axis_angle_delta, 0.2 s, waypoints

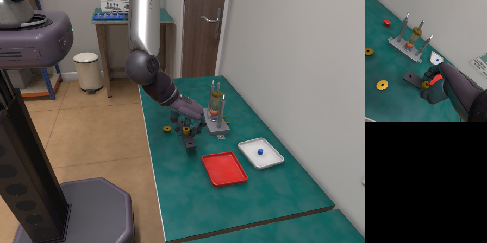R 453 -184 75, 0 0 -100, 100 -1 0, 23, tips 15 28 124, 23 67 125, 6 67 125, -10 42 56, -22 41 51. Base. Camera 306 -677 485, 21 78 -59, 97 -23 5

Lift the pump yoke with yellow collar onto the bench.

position: -1.7 -1.4 -4.5; rotation: -0.35 -0.29 0.89 0.5; gripper: 0.9; thumb: 0.1 1.4 -0.4; index: -0.1 -0.6 -0.1; middle: 0.0 -0.7 -0.2; ring: 0.0 0.0 0.0; little: 0.1 -0.1 0.0
base: 0.0 0.0 0.0
